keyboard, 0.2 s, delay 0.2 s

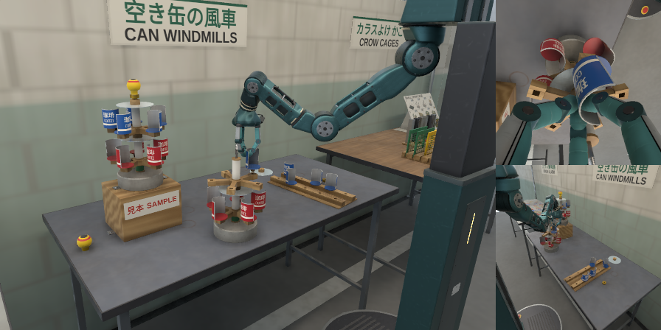R 0 366 1219, -1 97 -24, 39 -22 -89, 0, tips 0 -8 152, 8 5 152, -6 3 152. Base. Camera 643, 1 32 95, 100 -2 0

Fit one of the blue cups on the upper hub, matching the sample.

> f10 w1 index 0 0 -1
